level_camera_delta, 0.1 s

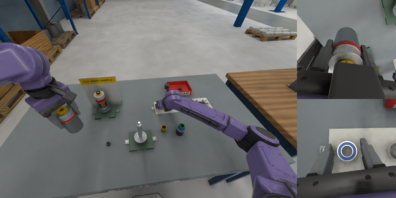R 83 569 497, -16 82 56, 96 0 28, 55. L -282 346 244, 0 100 0, 51 0 86, 55. Base. Head -7 46. Camera 593, 0 72 70, 100 0 0

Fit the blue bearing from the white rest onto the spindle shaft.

R501499500500500500500 L500498499500500500490 B500500500
